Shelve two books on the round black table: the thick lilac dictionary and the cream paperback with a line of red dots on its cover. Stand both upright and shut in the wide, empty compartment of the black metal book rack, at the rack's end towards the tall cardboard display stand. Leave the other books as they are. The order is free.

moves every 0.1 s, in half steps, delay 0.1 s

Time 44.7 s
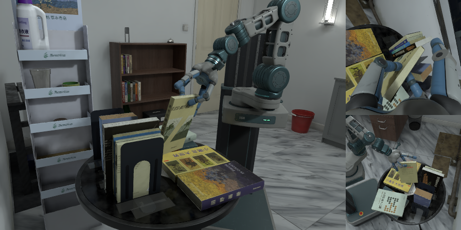C518 R509558463445570455425482563011t500484654i597500656m500514653r402500655e604478514

R434496587493526492500
R436498586491526493500
R435498584491526491500
R436498586493524490500
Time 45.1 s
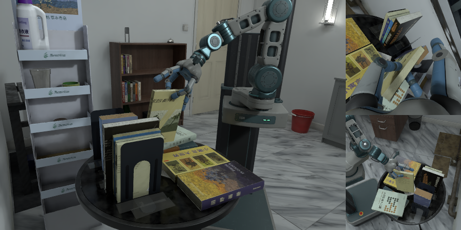C518 R495558482442572462437491577012t500483654i597500656m500514653r402500655e596478512

R436500586493524492500
R441500580493524492500
R463498551496516496500
R487498519
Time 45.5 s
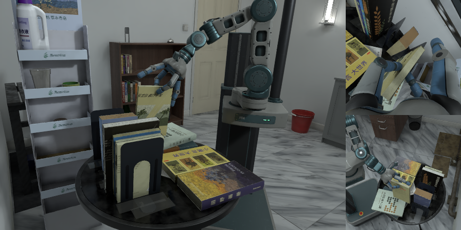C518 R482558500441574468452499587012t500483654i597500656m500514653r402500655e583478513

R500498502t500519490m500468473
hold
hold
R467498482498496498500
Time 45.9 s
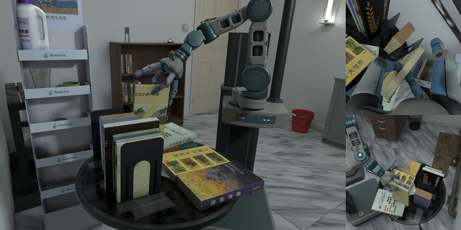C518 R480558502440574469454500589011t500483655i597500656m500513653r402500655e581478514

R432496466498492494500
R411498460497490492500
R415500462498490494500
R419504461498492498500
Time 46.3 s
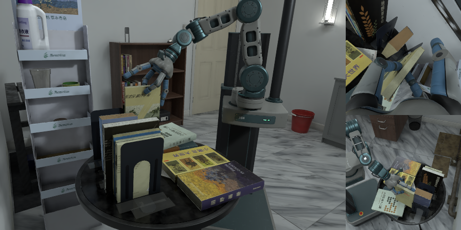C518 R469558497445577466450503587012t500483655i597500656m500513653r399500654e569479516

R421516463498494498500
R432526466
R440536470
R450544475500498502500
